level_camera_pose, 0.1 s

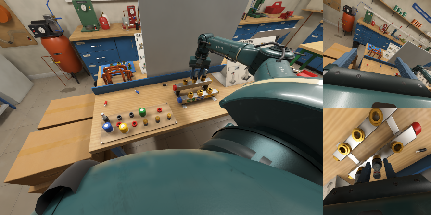R 218 400 603, -1 100 -1, -99 -1 14, 36. L -375 8 119, -16 23 96, 94 -25 22, 110. Base. Head -35 50. Camera 518, 0 76 65, 100 0 0
R555600401499600499401499514036 L406502280484523596594475522110 B500500500 E500500

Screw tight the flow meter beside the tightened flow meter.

R555600401499600499403499523018 E501500
